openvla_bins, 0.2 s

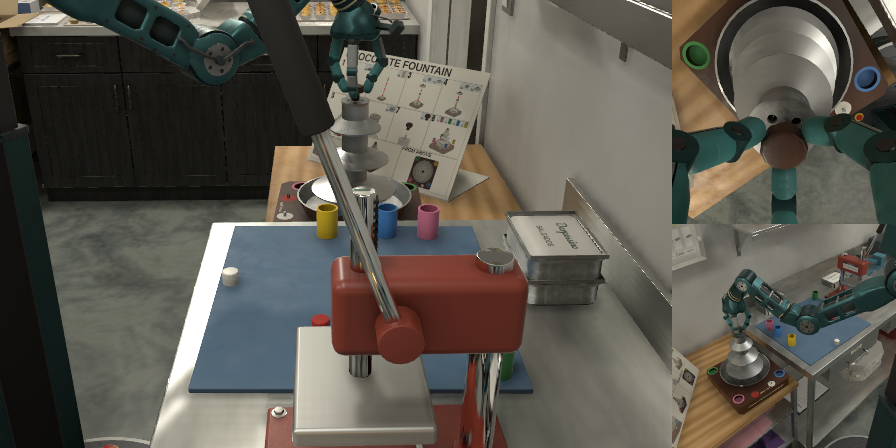R 37 -262 1431, 0 90 43, -93 16 -33, 30, tips 0 -23 153, 20 12 153, -20 12 152. Base. Camera 1458, 0 -90 -43

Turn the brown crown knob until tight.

128 128 128 127 151 139 23 128 130 128 128 128 128 129 127 128 128 128 128
